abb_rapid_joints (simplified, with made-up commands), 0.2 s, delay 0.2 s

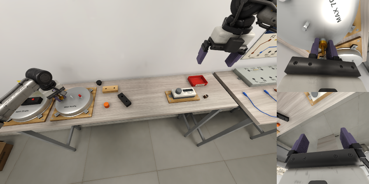R joints 123 28 -111 68 -61 97 -143, 609 -213 368, 0 0 -100, 0 -100 0, 94. L joints 56 66 -51 79 76 -95 -108, 523 549 75, 0 0 -100, -90 44 0, 24. Torso joints 299. Base. Camera 235 12 592, 62 10 -78, 16 -99 0
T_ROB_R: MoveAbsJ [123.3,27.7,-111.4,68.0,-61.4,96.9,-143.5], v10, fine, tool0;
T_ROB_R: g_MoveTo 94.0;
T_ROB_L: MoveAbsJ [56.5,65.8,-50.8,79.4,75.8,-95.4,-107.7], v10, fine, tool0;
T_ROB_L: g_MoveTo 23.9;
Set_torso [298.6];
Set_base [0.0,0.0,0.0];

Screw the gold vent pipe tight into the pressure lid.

T_ROB_L: MoveAbsJ [58.9,66.6,-55.0,79.4,77.3,-93.8,-155.7], v100, fine, tool0;
T_ROB_L: g_MoveTo 17.4;
Set_base [-0.1,0.1,0.0];
